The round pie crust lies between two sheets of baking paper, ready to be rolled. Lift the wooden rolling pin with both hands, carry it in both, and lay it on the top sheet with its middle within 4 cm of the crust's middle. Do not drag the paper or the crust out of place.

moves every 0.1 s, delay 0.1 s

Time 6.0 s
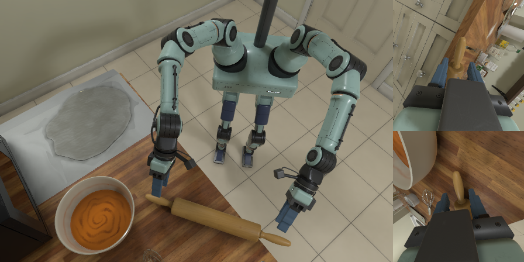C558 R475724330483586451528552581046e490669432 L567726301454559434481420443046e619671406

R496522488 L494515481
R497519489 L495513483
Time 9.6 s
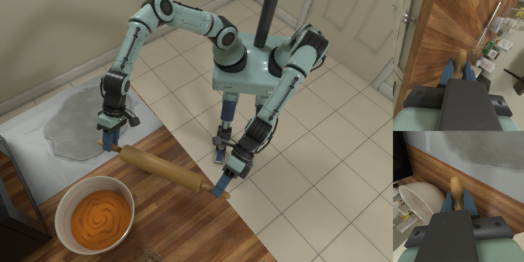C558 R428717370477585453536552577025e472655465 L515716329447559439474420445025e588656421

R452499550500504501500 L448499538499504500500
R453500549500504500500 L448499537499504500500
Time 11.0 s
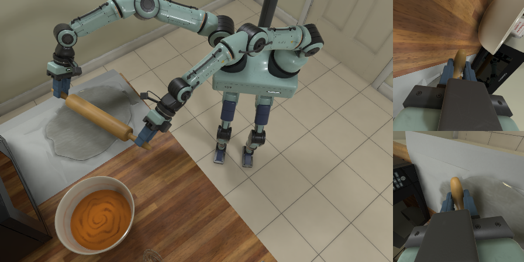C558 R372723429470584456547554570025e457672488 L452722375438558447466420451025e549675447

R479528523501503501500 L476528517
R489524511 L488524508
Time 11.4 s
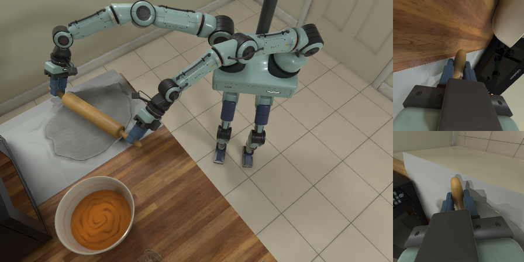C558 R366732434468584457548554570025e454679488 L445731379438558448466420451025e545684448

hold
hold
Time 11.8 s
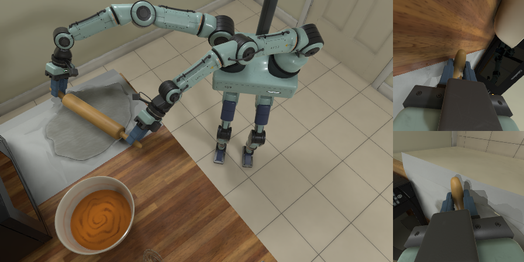C558 R366732434468584457548554570025e454679488 L445731379437558448466420452025e546684448

hold
R501501500 L500501500
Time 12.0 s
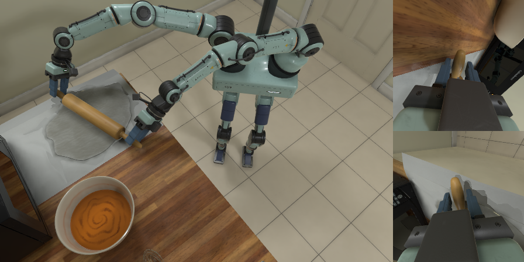C558 R366732435469585457548553570036e454680488 L446731379437558448466420451036e545685448

R503496502 L503497504
R506488506500500500518 L507491510500500500518
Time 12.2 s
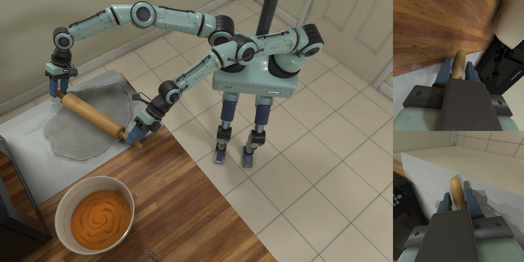C558 R367732435469585457548553570036e454679488 L446731379438558448466420451036e545684448

R513476513 L516481520
R520465519500500500536e516461527 L525475530500500500537
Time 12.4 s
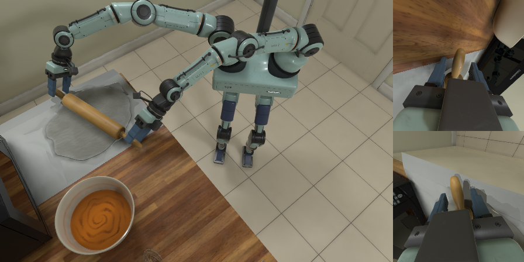C558 R368729436469585457548553569054e456675491 L447729382438558448466420451054e546678451

R529458524e524451533 L535468536
R536456526500500500510 L541467539500500500511
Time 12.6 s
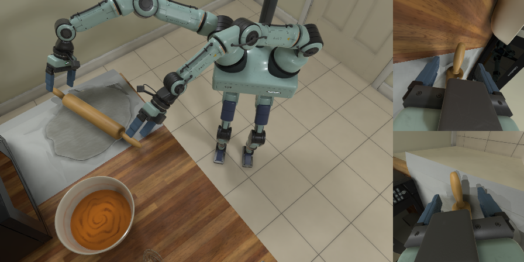C558 R372722440469585457548553569090e459667496 L453723387437558448466419451091e549666458

R540458525 L543468538
R541463523 L542470535
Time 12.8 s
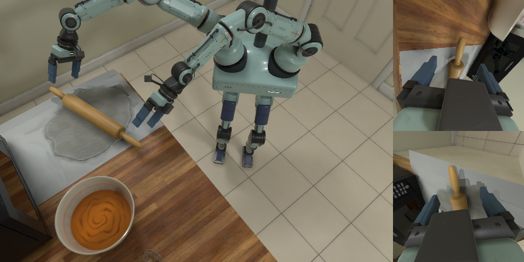C558 R379714445468584457548554569094e465658501 L460718394437557448467419452094e554655464

R535471517 L535476528
R527480513 L527483521
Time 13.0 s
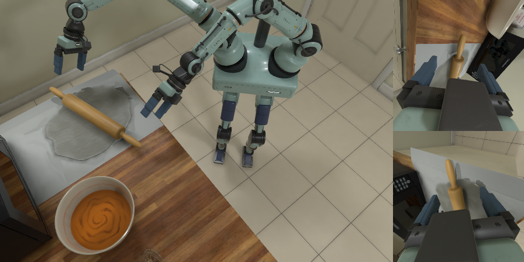C558 R386708448468584457548554569094e472649504 L467713400437557448467419452094e560648470

R516489507 L516491511
hold
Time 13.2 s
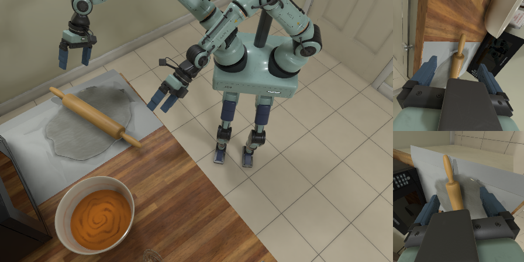C558 R390706450468585457548553569094e476646505 L471710402437558448466419452094e562645473

hold
hold
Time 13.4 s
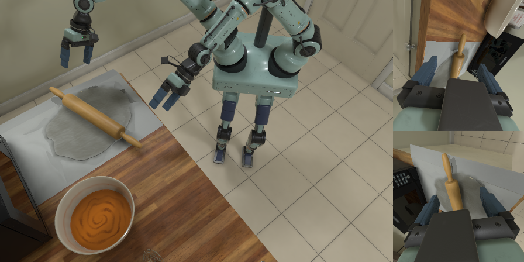C558 R390706450468585457548553569094e477645505 L471710403437558448466419451094e563644473

L500500500
hold
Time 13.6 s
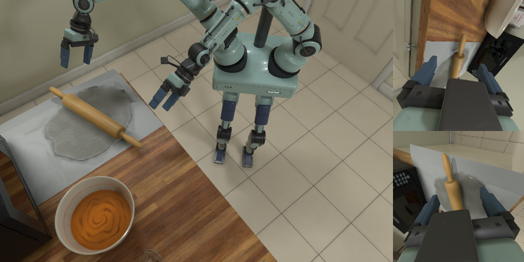C558 R390706450469585457548553569094e477645505 L471710403437558448466419451094e563644473

hold
hold
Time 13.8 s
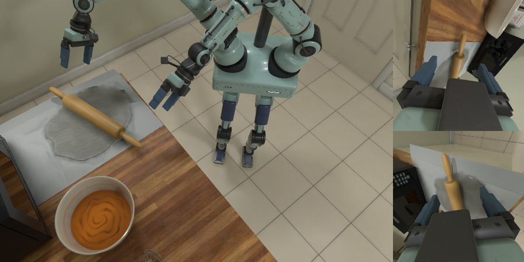C558 R390706450469585457548553569094e477645505 L471710403437558448466419451094e563644473

hold
hold
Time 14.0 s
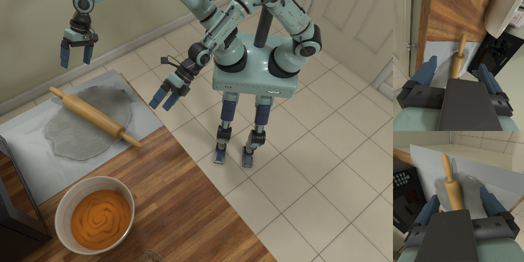C558 R390706450469585457548553569094e476645505 L471710403437558448466419451094e563644473

hold
hold
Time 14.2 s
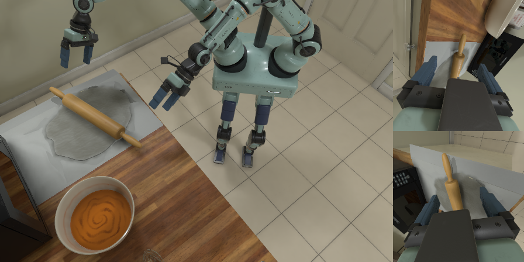C558 R390706450469585457548553569094e476645505 L471710403437558448466419451094e563644473

done
